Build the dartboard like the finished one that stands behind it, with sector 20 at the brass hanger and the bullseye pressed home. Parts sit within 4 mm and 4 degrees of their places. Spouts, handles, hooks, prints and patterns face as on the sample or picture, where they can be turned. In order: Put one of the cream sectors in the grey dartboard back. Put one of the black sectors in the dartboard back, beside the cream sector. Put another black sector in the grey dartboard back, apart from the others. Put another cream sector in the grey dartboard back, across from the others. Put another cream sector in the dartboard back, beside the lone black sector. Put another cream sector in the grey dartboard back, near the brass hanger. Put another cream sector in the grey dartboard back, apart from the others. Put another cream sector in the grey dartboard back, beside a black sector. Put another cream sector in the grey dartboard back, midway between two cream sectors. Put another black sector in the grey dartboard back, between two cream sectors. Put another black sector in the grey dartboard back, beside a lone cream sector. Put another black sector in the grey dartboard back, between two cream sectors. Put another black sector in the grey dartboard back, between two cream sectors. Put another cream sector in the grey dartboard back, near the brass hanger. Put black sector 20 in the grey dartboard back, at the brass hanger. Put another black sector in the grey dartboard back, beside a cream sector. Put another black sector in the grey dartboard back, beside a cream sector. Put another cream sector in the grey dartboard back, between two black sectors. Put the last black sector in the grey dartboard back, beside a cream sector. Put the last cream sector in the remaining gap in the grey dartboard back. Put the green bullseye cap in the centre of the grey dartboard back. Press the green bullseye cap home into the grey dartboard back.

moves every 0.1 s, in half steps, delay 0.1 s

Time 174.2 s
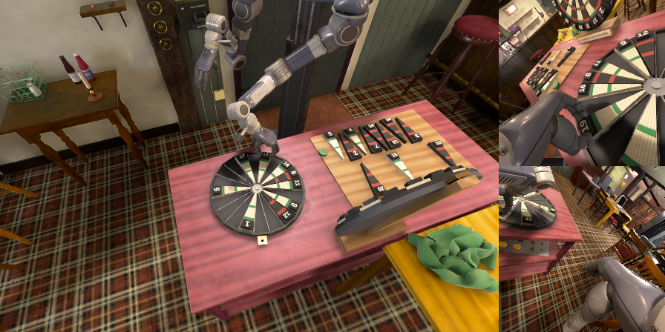C554 R456674494500600500449500414096t515488623i521606624m504606625r487607622l472604602e482686559 L515709413500600497403501525029t515477624i524433626m506433625r490457556l478459551e532661488

L502492500t500503500i499496500m500496500
L502486500i500497500
L502476502
L504470502t500499500i500498500m500499500r500502503l500501501
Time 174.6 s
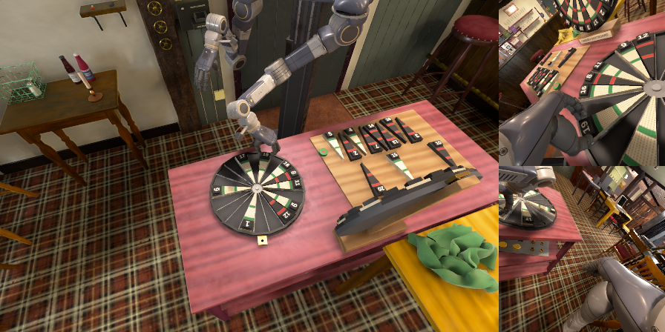C554 R456674494500600500449500414096t515488623i521606624m504606625r487607622l472604602e482686559 L515707413500600497403501525035t515480624i523429626m506429625r490457556l478459551e531661488

L508462501502498502500t500499500i500498500r500503504l501502505
L516458502504494502500m501499500r500502506l500501504
L531462504504490502500i501500500l500501503e486482504
L545470507504484500500l500500502e483476512
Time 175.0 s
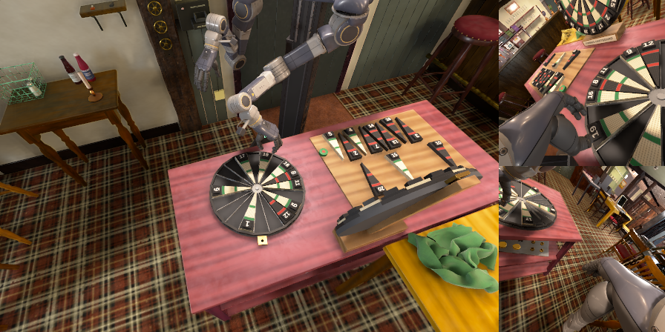C554 R456674494500600500449500414096t515488623i521606624m504606625r487607622l472604602e482686559 L519698414499600499402500521036t515479624i523427626m506428625r490460562l478460555e529658489

L559480509502478500500r500500502e484476514
L576488509500474500500r500500502l501500502e486476516
L590494512500470500500r500500502e484472514
L602498514500464500500r500500502l500500502e485472506
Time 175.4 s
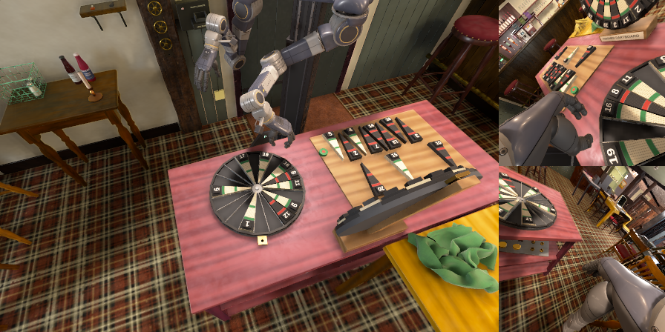C554 R456674494500600500449500414096t515488623i521606624m504606625r487607622l472604602e481686559 L535695416499600500400499501036t515479624i524428626m507428625r490460564l479460558e526652493

L605500516500462500500r500500502l500500502e485472496
L605500516500464498500e492484485
L607500516502464498500e499500474
L607500516502462500500e504508463
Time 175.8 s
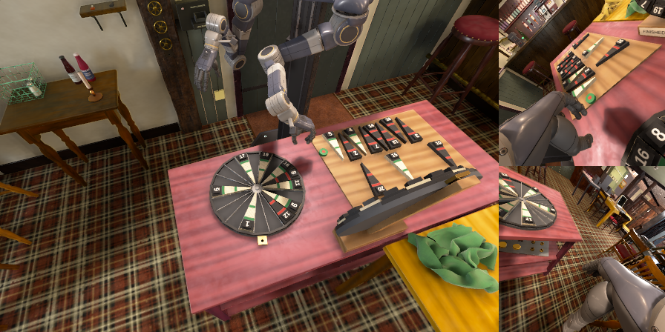C554 R456674494500600500449500414096t515488623i521606624m504606625r487607622l472604602e482686559 L558695419499600500404499473036t515479624i524428626m507428625r490460566l478461560e524648490

L606500514500462500500e507512457
L606500514500464498500e508510449
L604500514500464498500e511508440
L605500516500464500500e516508432
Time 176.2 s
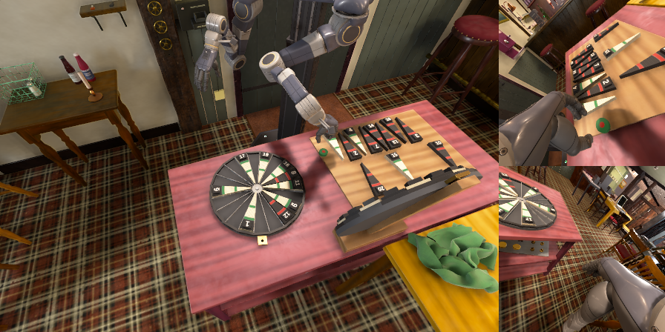C554 R456674494500600500449500414096t515488623i521606624m504606625r487607622l472604602e481686559 L579695422500600500414500449036t515479624i524428626m507428625r490460566l478461560e525650482

L605500516500464500500e521508425
L605500516500464500500e531506418
L605500516500462500500e540504411
L604500514500462498500e548504408
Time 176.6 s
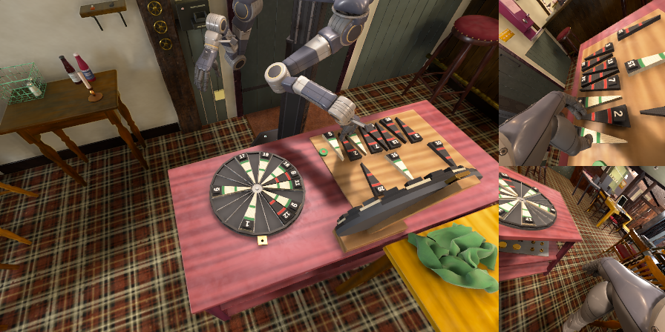C554 R456674494500600500449500414096t515488623i521606624m504606625r487607622l472604602e482686559 L602695425499600500432499427036t515479624i524428626m507428625r490460566l478461560e530652465

L604500514500464498500e560502408
L605500516500464500500e570500409
L605500516500464500500e580496412
L605500516500464498500e591492417
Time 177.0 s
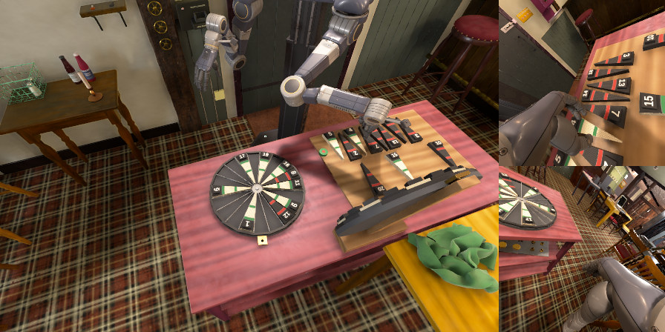C554 R456674494500600500449500414096t515488623i521606624m504606625r487607622l472604602e482686559 L628695428499600500458500409036t515479624i524428626m507428625r490460566l478461560e547651439

L605500516500464498500
L605500516500464498500
L605500516500462500500
L605500518498462500500
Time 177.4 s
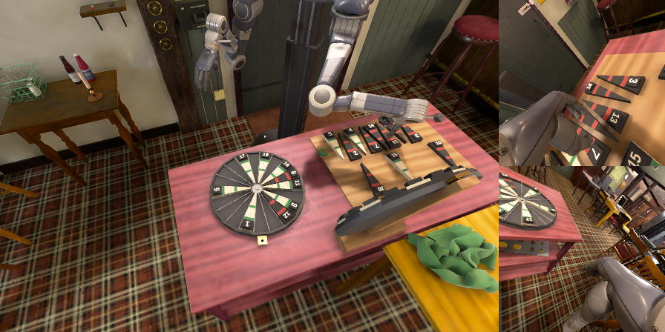C554 R456674494500600500449500414096t515488623i521606624m504606625r487607622l472604602e481686559 L648695430499600500482500402036t515479624i524428626m507428625r490460566l478461560e565650427

L605502518498464498500e625474467
L601506516500464498500e625472481
L590514516500468498500e618478496
L580522515500472498500
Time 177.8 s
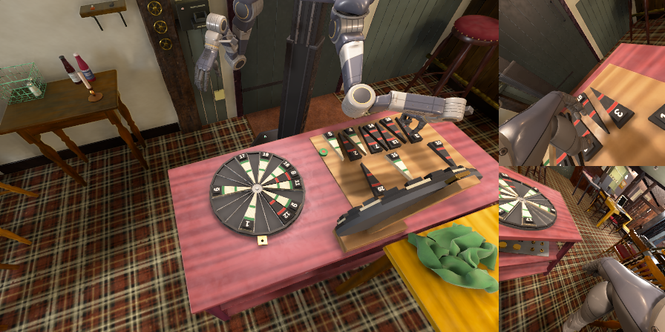C554 R456674494500600500449500414096t515488623i521606624m504606625r487607622l472604602e482686559 L673697434499600500513501401036t515479624i524428626m507428625r490460566l478461560e600643419

L564526511498478498500
L545528509498484500500
L529524507500488500500
L517518504
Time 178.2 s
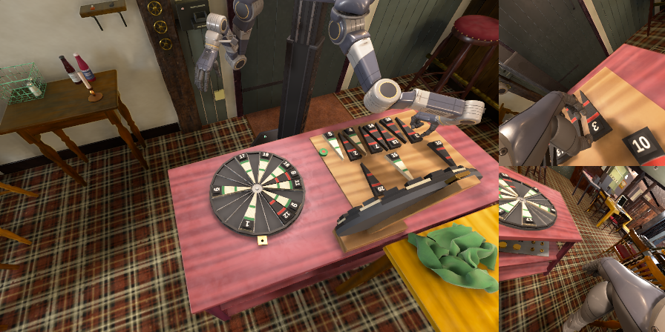C554 R456674494500600500449500414096t515488623i521606624m504606625r487607622l472604602e481686559 L685703435499600500527501404036t515479624i524428626m507428625r490460566l478461560e616643423

L506510503498498498500
L502502502
hold
L500498504500500500500
hold
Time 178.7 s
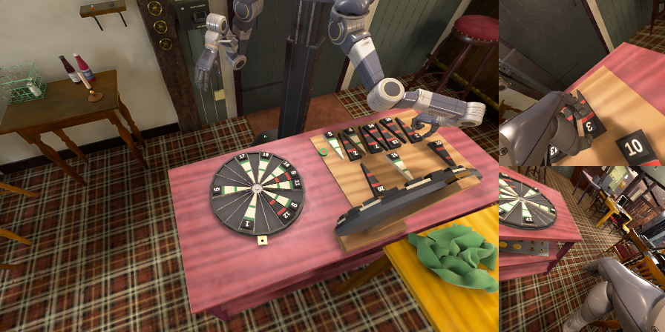C554 R456674494500600500449500414096t515488623i521606624m504606625r487607622l472604602e481686559 L686705435500600500528500404036t515479624i524428626m507428625r490460566l478461560e618643424

hold
hold
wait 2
L496498502
hold
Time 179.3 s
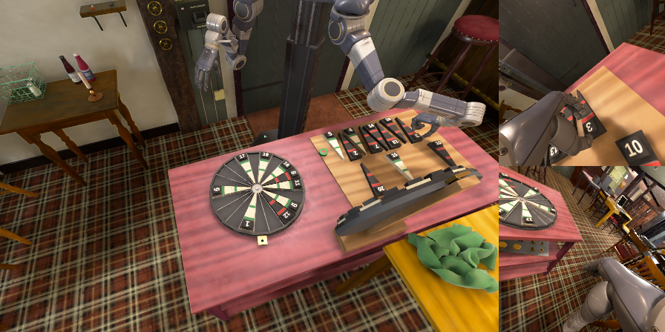C554 R456674494500600500449500414096t515488623i521606624m504606625r487607622l472604602e481686559 L686705435500600500528500404036t515479624i524428626m507428625r490460566l478461560e617643424

hold
hold
L498506502
L498512502
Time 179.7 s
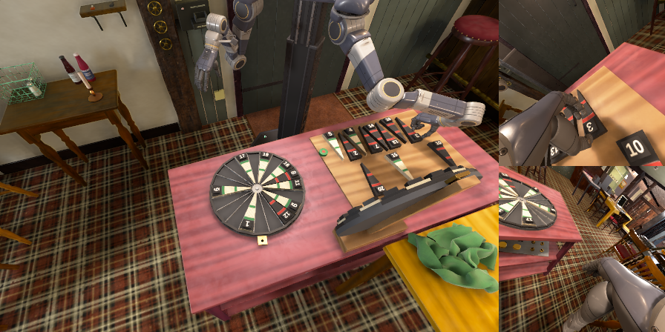C554 R456674494500600500449500414096t515488623i521606624m504606625r487607622l472604602e481686559 L685705435500600500528500404036t515479624i524428626m507428625r490460566l478461560e617643424

L498516502
L500516502
L500514502
L500510502
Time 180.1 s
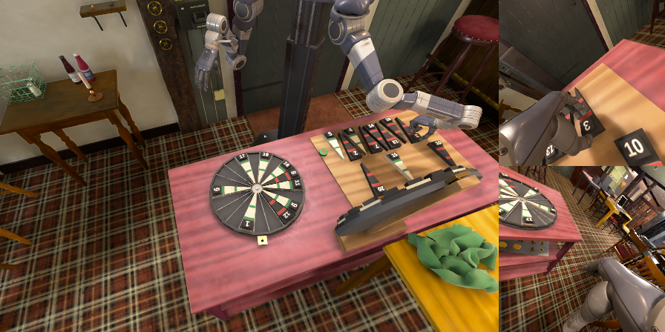C554 R456674494500600500449500414096t515488623i521606624m504606625r487607622l472604602e481686559 L685709435500600500528500404036t515479624i524428626m507428625r490460566l478461560e618645425

L498506502500498500500
L498502502
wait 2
Lt500495500i500506500m500505500
hold
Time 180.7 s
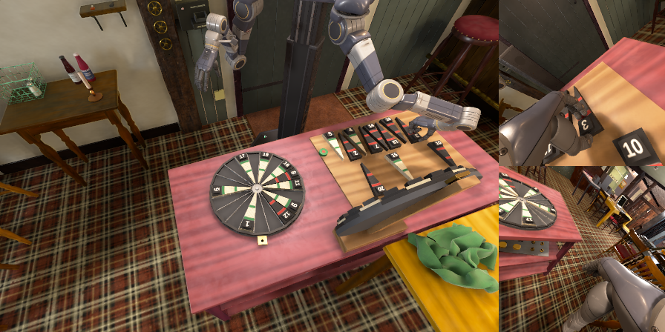C554 R456674494500600500449500414096t515488623i521606624m504606625r487607622l472604602e481686559 L685710435500600500529500404036t515479624i524428626m507428625r490460566l478461560e618645425

Li500506500m500505500
Lt500496500i500506500m500505500
Li500506499m500505500
Lt500501500i500502499m500505500
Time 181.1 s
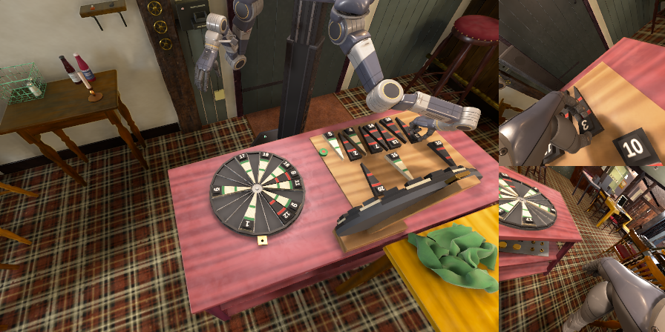C554 R456674494500600500449500414096t515488623i521606624m504606625r487607622l472604602e481686559 L685710435500600500529500404024t515474624i524435626m507434625r490460566l478461560e618645425

Lt500496499i499503499m500501499
Lt501486497i499506499m499504498r500500498l501500498
Lt502477493i498510497m499507496r500500497
Lt503477493i498512496m499509496l501500497
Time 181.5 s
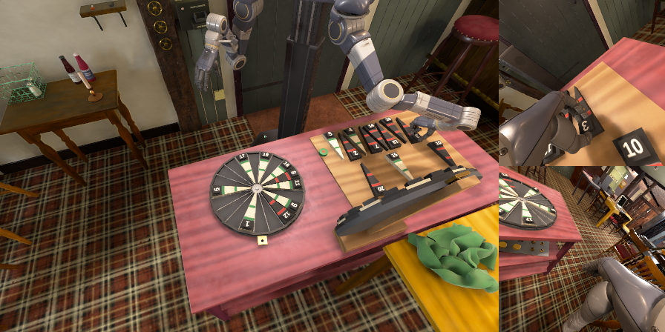C554 R456674494500600500449500414096t515488623i521606624m504606625r487607622l472604602e481686559 L685710435500600500529500404022t515473624i524437626m506436625r490460565l479461559e618645425

L500496504t503477493i498513496m500511496r500500497
L500490504r500500497l501500498
L498482502l501500498
L498474502m499510496r500500497l500500498
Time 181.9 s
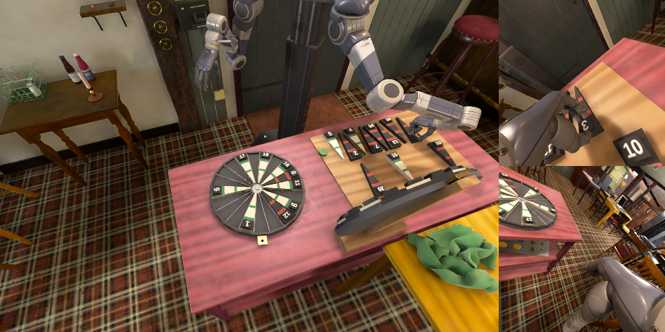C554 R456674494500600500449500414096t515488623i521606624m504606625r487607622l472604602e481686559 L685709435499600500529500404021t514472624i524437626m507436625r490460562l479460556e618645424

L496464500500502500500e489484489
L492456499500506500500r500499497l500500498e480482484
L479458496500512500500e464490482
L467462492500518500500r500499498l500499498
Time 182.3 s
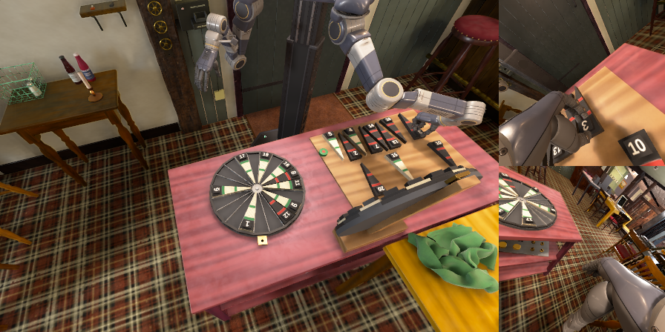C554 R456674494500600500449500414096t515488623i521606624m504606625r487607622l472604602e481686559 L684701435500600500526500403021t514472624i524437626m506436625r490459559l479460554e613642421

L452470487500526500500
L438478483500534500500
L425486479500544500500r500499499l500499499
L412492474500550500500e370524509
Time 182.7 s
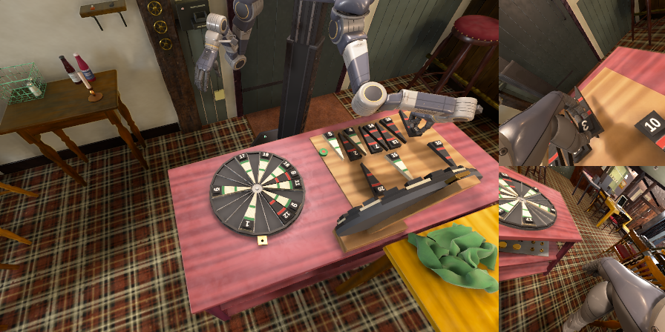C554 R456674494500600500449500414096t515488623i521606624m504606625r487607622l472604602e481686559 L674696432500600500507500400021t514472624i524437626m506436625r490459557l478459552e599644419

L404496473500554500500e364522524
L400498475502554500500r499499499e368526542
L402498475502554500500e376526557
L402500475500556500500e385524568
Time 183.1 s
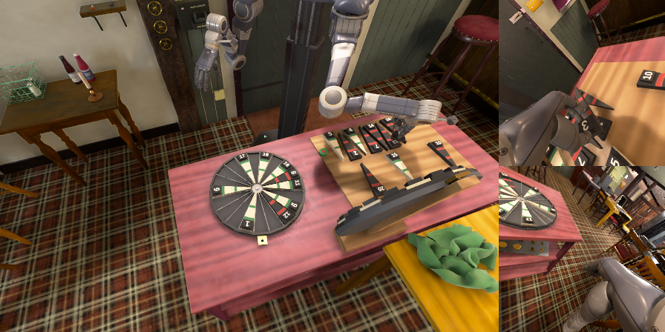C554 R456674494500600500449500414096t515488623i521606624m504606625r487607622l472604602e482686559 L651695425500600500462500408021t514472624i524437626m506436625r490458556l478459551e563651428

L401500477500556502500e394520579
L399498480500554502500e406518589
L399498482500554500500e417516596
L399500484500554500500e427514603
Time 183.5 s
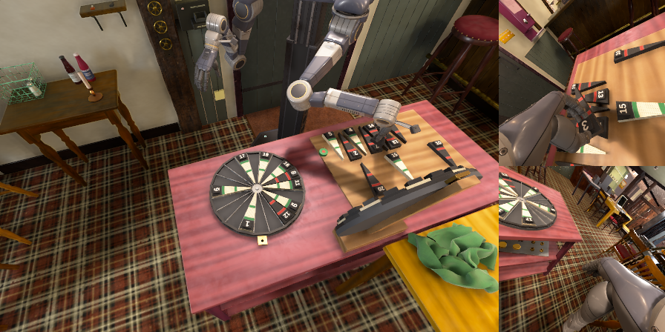C554 R456674494500600500449500414096t515488623i521606624m504606625r487607622l472604602e481686559 L628694420500600500427500432021t514472624i524437626m506436625r489458556l478459551e541655449

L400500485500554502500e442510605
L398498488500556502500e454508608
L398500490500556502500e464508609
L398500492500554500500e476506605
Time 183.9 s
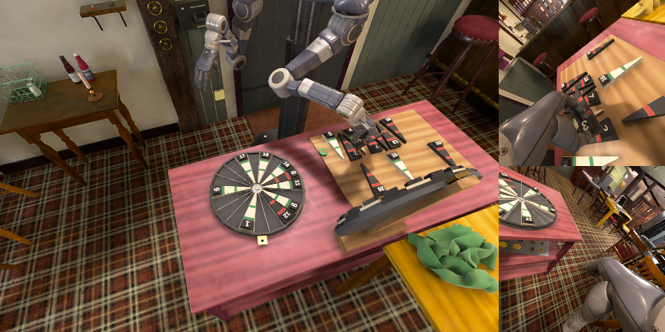C554 R456674494500600500449500414096t515488623i521606624m504606625r487607622l472604602e482686559 L605694417500600500405500469021t514472624i524437626m506436625r489458556l478459551e531658473

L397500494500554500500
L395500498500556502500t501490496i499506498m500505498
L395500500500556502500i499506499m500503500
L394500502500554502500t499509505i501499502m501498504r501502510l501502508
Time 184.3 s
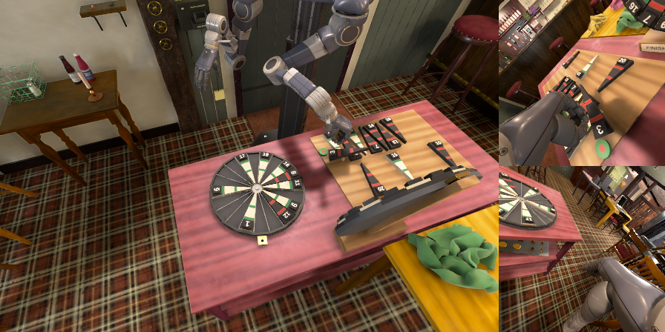C554 R456674494500600500449500414096t515488623i521606624m504606625r487607622l472604602e481686559 L582694416500600500401500512000t516455619i523446623m506446621r489458556l478459551e531659495

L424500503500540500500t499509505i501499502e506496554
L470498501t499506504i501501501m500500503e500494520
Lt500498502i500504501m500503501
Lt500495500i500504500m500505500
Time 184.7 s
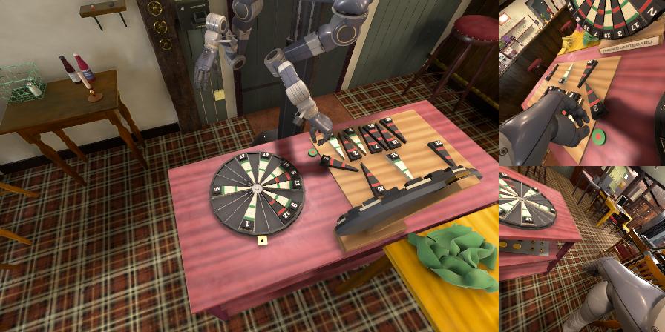C554 R456674494500600500449500414096t515488623i521606624m504606625r487607622l472604602e481686559 L568694417500600500406501534003t515463624i524446625m506445625r490460565l479461559e532659503

L504500500500500500500t500502500i500497500m500496500
L504502500t500513500i500486500m500486500
L507506495500500502500t500519500i501478500m500480500
L515512486500502502500t500515500i500482499
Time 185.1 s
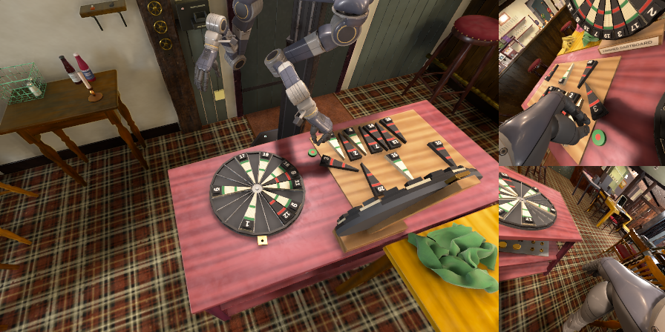C554 R456674494500600500449500414096t515488623i521606624m504606625r487607622l472604602e481686559 L569695416500600500406500534012t515467625i524442627m506439625r490460566l479461559e532659502

L520518480
L529522472500504500500
L535524468500506500500
L535522474498504500500
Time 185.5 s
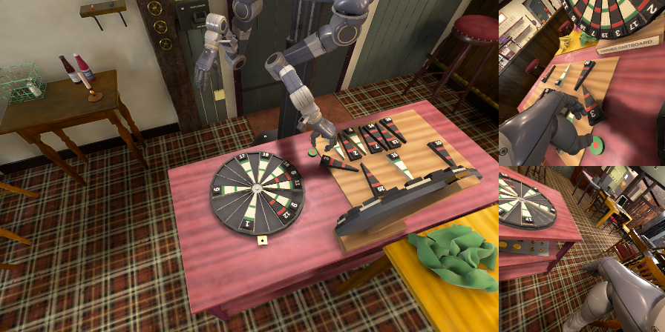C554 R456674494500600500449500414096t515488623i521606624m504606625r487607622l472604602e481686559 L572698412500600500407500536036t515478625i524428626m506428625r490460566l479461559e532661498

L528520483498504500500
L521518491498504500500
L514514496
L508508499
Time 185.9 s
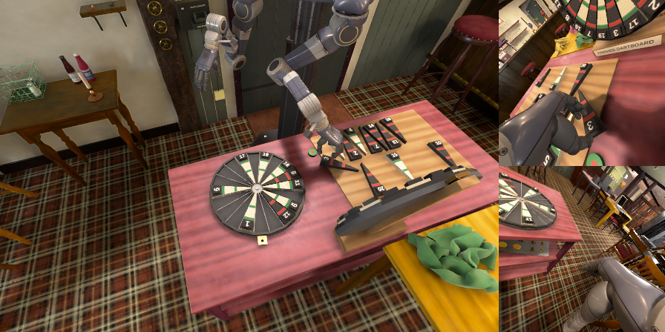C554 R456674494500600500449500414096t515488623i521606624m504606625r487607622l472604602e481686559 L578703407500600500408500539036t515479625i523428626m506428625r490460566l479461559e535664494

hold
L502500502
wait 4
L504500500
hold
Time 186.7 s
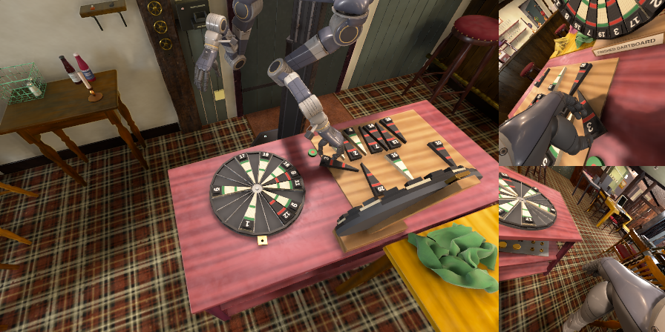C554 R456674494500600500449500414096t515488623i521606624m504606625r487607622l472604602e481686559 L579704407500600499408500539036t515479625i523428626m506428625r490460566l479461559e535665494

L504500500
hold
hold
L500506502
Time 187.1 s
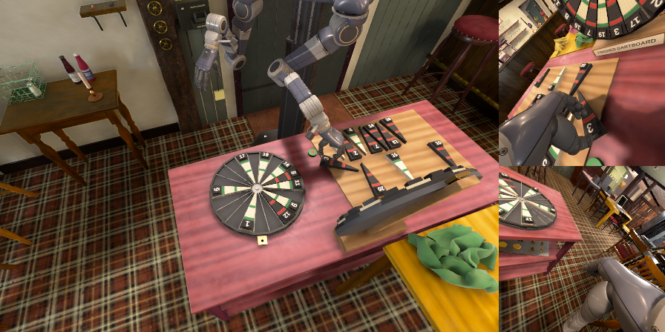C554 R456674494500600500449500414096t515488623i521606624m504606625r487607622l472604602e481686559 L579704407500600499408500539036t515479625i523428626m506428625r490460566l479461559e535665493

L498512502502502500500
L500518500
L500520500e500500500
L502516500
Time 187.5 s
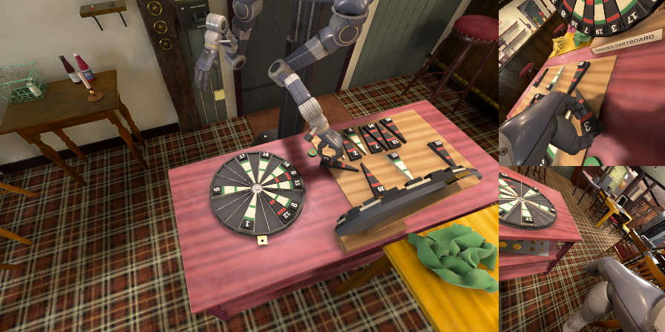C554 R456674494500600500449500414096t515488623i521606624m504606625r487607622l472604602e481686559 L579708407500600500408500540036t515479625i523428626m506428625r490460566l479461559e536666494

L502512502
L502508502
hold
hold
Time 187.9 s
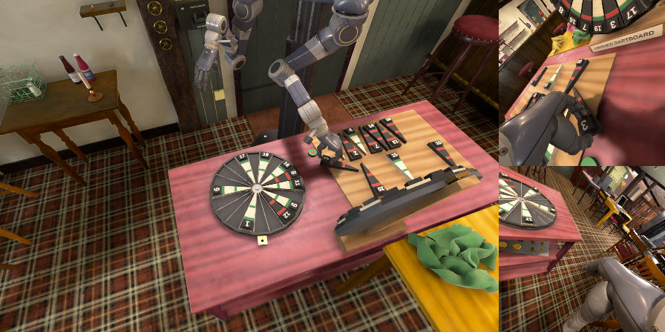C554 R456674494500600500449500414096t515488623i521606624m504606625r487607622l472604602e481686559 L579710407500600500408500540036t515479625i523428626m506428625r490460566l479461559e536666494

hold
Lt500493500i500507500m500505500
hold
Li500507500m500505500
Lt500495500i500507500m500505500
Lt500500499i500502500m500505500
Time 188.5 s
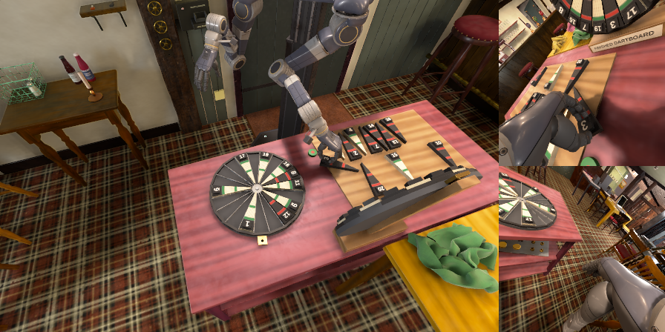C554 R456674494500600500449500414096t515488623i521606624m504606625r487607622l472604602e481686559 L579710407500600500408500540024t515473625i524435626m506433625r490460566l479461559e536666494

Li500501499m500505500
Lt501493498i499506498m500502499
Lt502483496i499509498m500504498r500500498l500500498
Lt502475493i498513496m499507496r500500497
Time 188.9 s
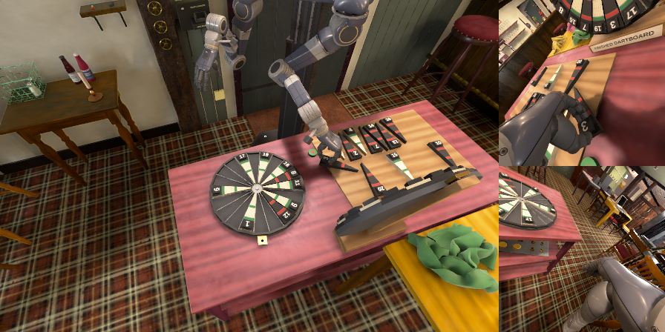C554 R456674494500600500449500414096t515488623i521606624m504606625r487607622l472604602e481686559 L579710407500600500408500540022t515473624i524437626m506436625r490460566l479461559e536666494

Lt502474492i498514496m499509496l501500497
L502498502t502476492r500500497
L502492502t503476492r500500497l501499498
L502482500i498514495l500500498
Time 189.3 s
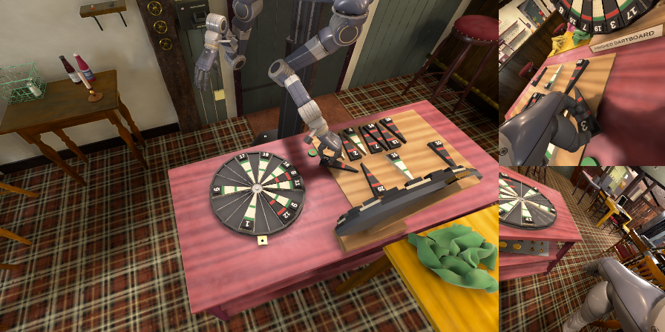C554 R456674494500600500449500414096t515488623i521606624m504606625r487607622l472604602e481686559 L579710407500600500408500540021t514472624i524437626m506436625r491460562l479461556e536666494

L502474500r499500497l500500498
L500466502
L496458500500502500500r500500497l500499498
L488458499500506500500
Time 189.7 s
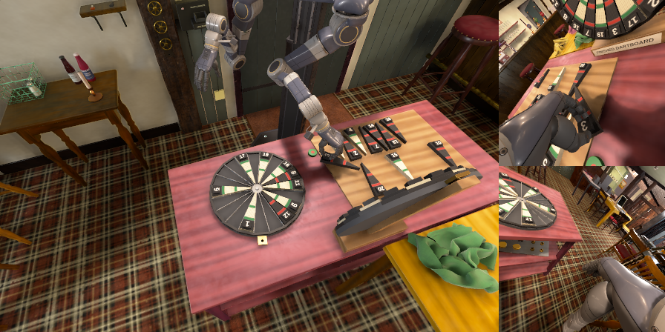C554 R456674494500600500449500414096t515488623i521606624m504606625r487607622l472604602e481686559 L579703407500600500409500540021t514472624i524437626m506436625r490460559l479460554e535664493

L478464501500512500500
L464472500500516502500r500499498l500499498
L456480499500520502500
L446486500500526500500
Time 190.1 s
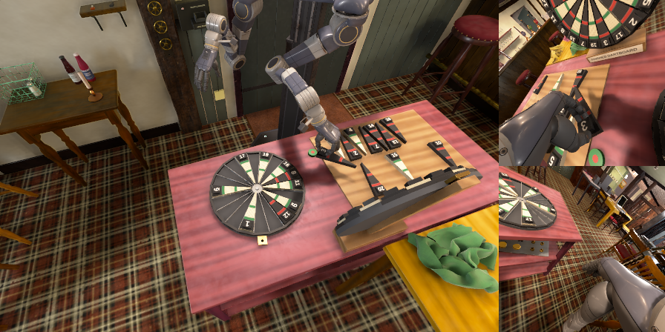C554 R456674494500600500449500414096t515488623i521606624m504606625r487607622l472604602e481686559 L571695407499600500414499551021t514472624i524437626m506436625r490459557l478459551e533662496

L434492500500530500500t504476492r499498499e500494532
L428498502500532500500e502494534
L426500507500532500500e506498534
L425500509498534500500e508500533
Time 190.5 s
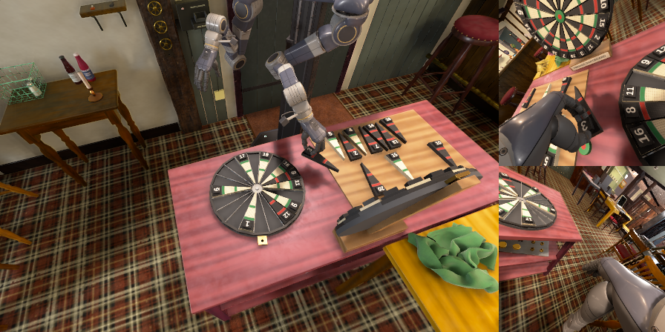C554 R456674494500600500449500414096t515488623i521606624m504606625r487607622l472604602e482686559 L557695407500600500427500568021t514472624i524437626m506436625r490457556l478458551e533661501

L423498513498534502500
L424498519500532502500
L422500521500532500500
L420500523500532500500
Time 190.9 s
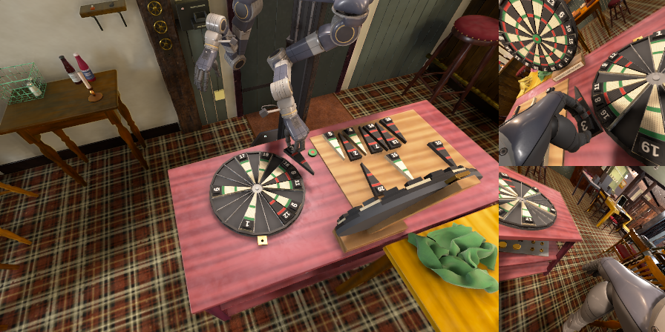C554 R456674494500600500449500414096t515488623i521606624m504606625r487607622l472604602e481686559 L539694410500600500447500585021t514472624i524437626m506436625r490457556l478458551e535661508

L419498530500534502500
L419498534500534502500e507494527
L418502536500532500500e505492524
L422506535502530500500e504494518
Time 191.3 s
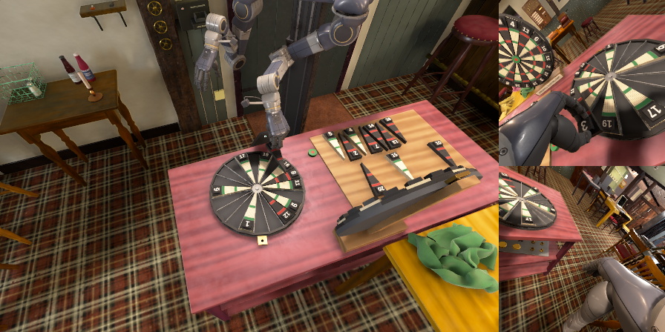C554 R456674494500600500449500414096t515488623i521606624m504606625r487607622l472604602e481686559 L520695417500600500470500595021t514472624i524437626m506436625r490457556l478458551e538661515

L431510532502526502500e503496512
L445514527504522504500
L458518521504518504500
L472516515504512502500
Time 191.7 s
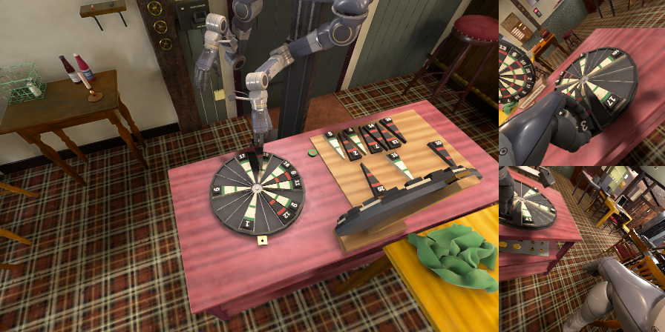C554 R456674494500600500449500414096t515488623i521606624m504606625r487607622l472604602e481686559 L504698425499600503490497599021t514472624i524437626m506436625r490457556l478458551e539660518

L483514510504506500500
L493510505502504502500
L498504502
hold
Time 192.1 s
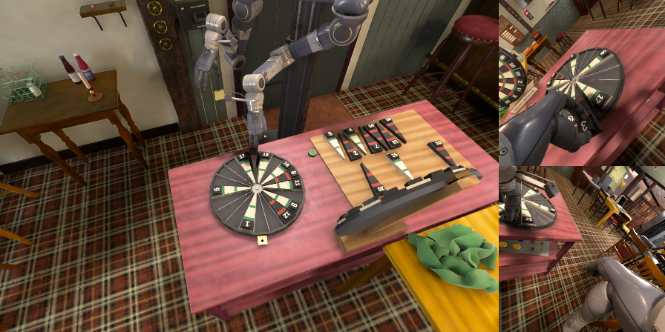C554 R456674494500600500449500414096t515488623i521606624m504606625r487607622l472604602e481686559 L501700426499600505494495600021t514472624i524437626m506436625r490457556l478458551e539661518

hold
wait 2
L502506498500498500500
L502514496500494500500
L502518496
